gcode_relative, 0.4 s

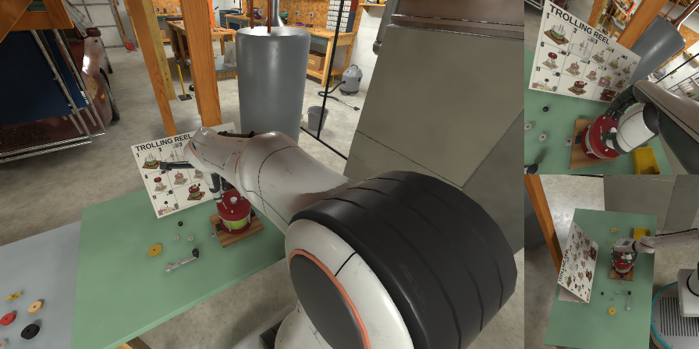R 547 -82 194, 1 -1 -100, 84 -54 1, 34, tips 21 38 176, 34 94 178, 9 94 178, -14 57 94, -30 55 85. Base. Camera 12 109 722, 64 -43 -63, -56 -83 0

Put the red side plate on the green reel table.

G91 G1 X-6.7 Y-23.1 Z20.3 A0.2 B0.3 C2.8 S34.3
